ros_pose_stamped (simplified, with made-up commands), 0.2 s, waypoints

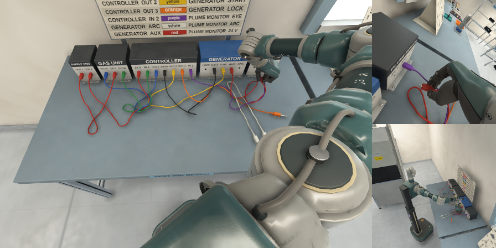R 335 -646 877, 5 -11 -99, -62 -78 5, 7, tips 14 33 124, 24 55 126, 7 54 126, -10 43 56, -22 42 51. Base. Head -37 60. Camera 104 -47 1439, 39 -30 -87, -61 -79 0
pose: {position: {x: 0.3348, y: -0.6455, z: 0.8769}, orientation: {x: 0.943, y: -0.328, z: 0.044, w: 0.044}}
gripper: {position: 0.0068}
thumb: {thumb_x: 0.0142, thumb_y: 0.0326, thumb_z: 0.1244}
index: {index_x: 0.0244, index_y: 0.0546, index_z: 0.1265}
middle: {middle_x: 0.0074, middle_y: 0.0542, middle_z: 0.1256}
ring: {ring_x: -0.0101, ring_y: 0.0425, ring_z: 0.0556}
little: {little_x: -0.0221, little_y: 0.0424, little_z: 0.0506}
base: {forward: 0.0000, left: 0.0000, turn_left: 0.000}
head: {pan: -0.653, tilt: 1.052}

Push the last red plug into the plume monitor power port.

pose: {position: {x: 0.3550, y: -0.6589, z: 0.8738}, orientation: {x: 0.926, y: -0.373, z: 0.033, w: 0.043}}
gripper: {position: 0.0000}
thumb: {thumb_x: 0.0168, thumb_y: 0.0518, thumb_z: 0.1181}
index: {index_x: 0.0215, index_y: 0.0436, index_z: 0.1221}
middle: {middle_x: 0.0057, middle_y: 0.0455, middle_z: 0.1215}
ring: {ring_x: -0.0104, ring_y: 0.0424, ring_z: 0.0557}
little: {little_x: -0.0215, little_y: 0.0419, little_z: 0.0510}
base: {forward: 0.0002, left: -0.0001, turn_left: 0.000}
head: {pan: -0.652, tilt: 1.051}
